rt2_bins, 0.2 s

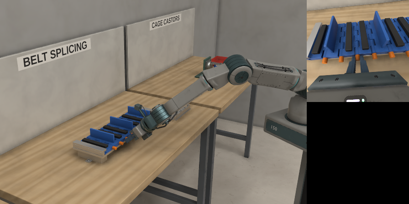R 741 -387 54, 34 -64 -69, -88 -47 0, 12. Base. Camera 1429 899 802, -50 -79 -36, -85 53 0

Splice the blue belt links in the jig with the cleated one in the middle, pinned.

0 128 128 128 128 128 128 254 128 128 128
